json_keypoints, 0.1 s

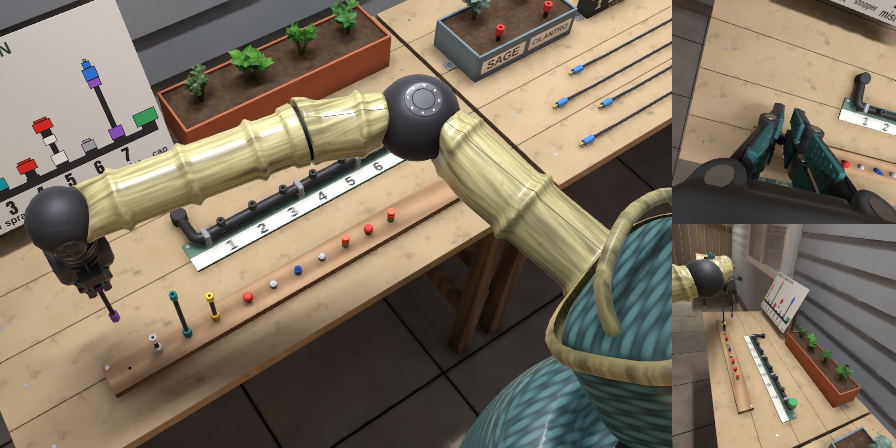R 670 440 185, 25 3 -97, 13 -99 0, 11. Camera -13 351 1159, 51 -25 -82, -44 -90 0
{"arm": {"points": [639.9, 436.4, 301.1, 668.0, 455.9, 185.0, 672.0, 424.9, 185.0]}}

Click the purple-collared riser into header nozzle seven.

{"arm": {"points": [662.3, 394.4, 308.2, 691.4, 408.5, 192.2, 693.9, 388.6, 192.2]}}
